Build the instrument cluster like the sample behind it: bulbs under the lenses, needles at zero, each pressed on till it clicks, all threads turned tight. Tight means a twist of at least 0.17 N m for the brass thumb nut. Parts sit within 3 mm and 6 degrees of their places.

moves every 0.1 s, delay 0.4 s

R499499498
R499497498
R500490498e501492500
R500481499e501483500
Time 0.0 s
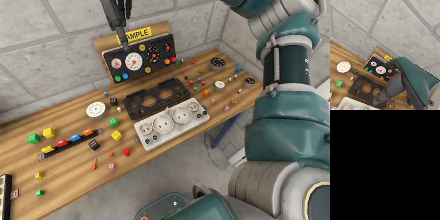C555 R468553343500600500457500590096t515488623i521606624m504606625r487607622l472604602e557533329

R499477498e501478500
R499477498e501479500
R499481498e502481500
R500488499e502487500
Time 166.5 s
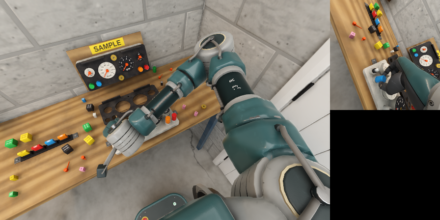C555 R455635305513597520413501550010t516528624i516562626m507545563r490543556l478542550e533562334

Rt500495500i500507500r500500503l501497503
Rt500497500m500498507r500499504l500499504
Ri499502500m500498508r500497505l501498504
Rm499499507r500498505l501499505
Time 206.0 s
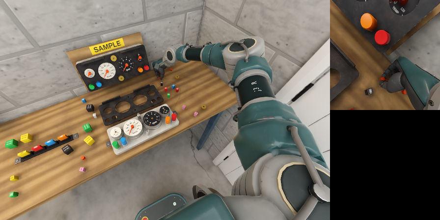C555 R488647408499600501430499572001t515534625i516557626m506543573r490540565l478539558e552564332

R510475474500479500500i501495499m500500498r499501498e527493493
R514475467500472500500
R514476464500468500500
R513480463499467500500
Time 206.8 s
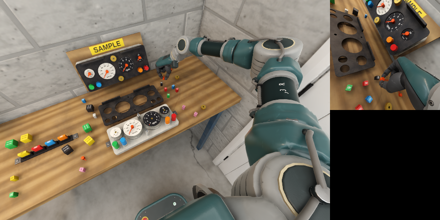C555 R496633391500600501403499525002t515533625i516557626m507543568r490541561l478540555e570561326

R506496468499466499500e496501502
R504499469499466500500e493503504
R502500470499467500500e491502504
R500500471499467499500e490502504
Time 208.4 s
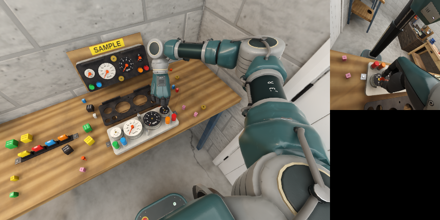C555 R495630344499600501518501402002t515533625i516557626m507543568r490541561l478540555e557561331

R481504484500470500500
R483505487500474500500e475499502
R487505490500481500500
R492504494500489500500
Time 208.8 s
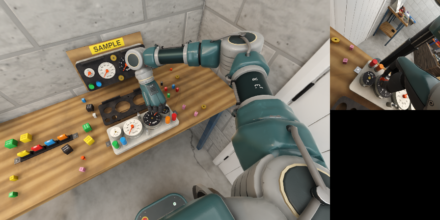C555 R488631336499600500563500422002t515533625i516557626m507543568r490541561l478540555e545561333

R496504497500495500500t502506498
hold
hold
R500499498
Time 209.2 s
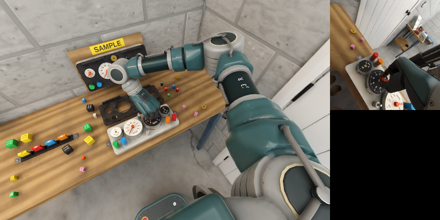C555 R483633332499600499583500444002t515533625i516557626m507543568r490541561l478540555e537561334

hold
R500500499
R501501499
R502503499500499500500
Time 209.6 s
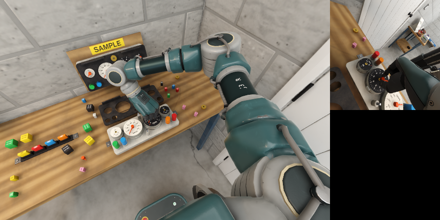C555 R482634332499600499584500445001t516534624i516557626m507543568r490541561l478540555e536562334

R501504499
R501504498
R500504498
Rt499505499
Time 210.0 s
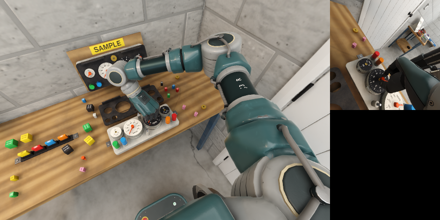C555 R483634332499600499584501446001t516534624i516557626m507543568r490541561l478540555e536562334

hold
hold
hold
R500500499
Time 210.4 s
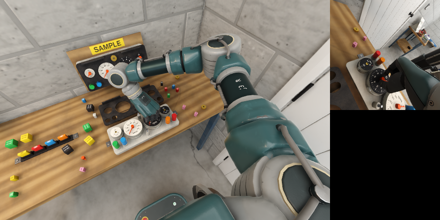C555 R483636332499600499584501446001t516534625i516557626m507543568r490541561l478540555e536563334

hold
hold
R500501499500497500500
R500501499500495500500
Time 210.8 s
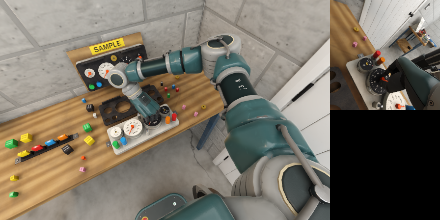C555 R483636332499600499584501446002t516533625i516557626m507543568r490541561l478540555e536563334

hold
hold
Rt500504499i500496499
Rt500501500i500499500
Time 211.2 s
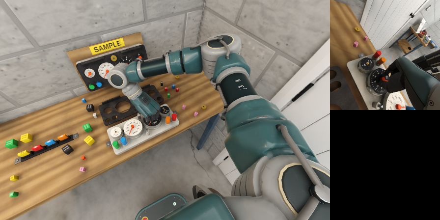C555 R483636332499600499586501449002t515534625i516557626m507543568r490541561l478540555e536563334

Rt500499500i500501500
Rt500499500i500501500
Rt500498500i500502500
Rt500498500i500503500
Rt500495500i499507500m500500501r500500501l500500501
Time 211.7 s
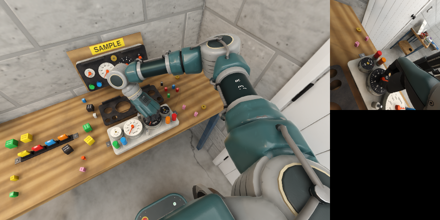C555 R483636332499600499586501450002t515533625i516558627m507543568r490541561l478540555e536563334

Rt500495499i499508499m500500502r500500502l500500502
Rt500498499i499505499m500500502
Rm500500502r500500502l500500502
Rm500500502r500500502
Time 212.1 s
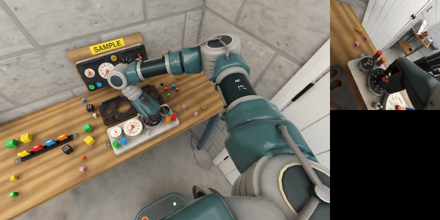C555 R483637332499600499586501450006t515530625i516560626m507543568r490541561l478540555e536563334

Rm500500502r500500502
Rm500500502
Rm500500502r500499501l501499501
Rr500499501
R500498499
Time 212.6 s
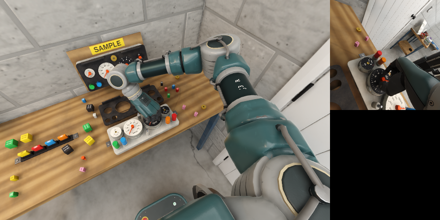C555 R483636332499600499586501450012t515528624i515566625m507543573r490541565l478540558e536563334

R499494499e497492501
R497489500e497488501
R492489502e490487501
R488492504
R488496504
R493500502
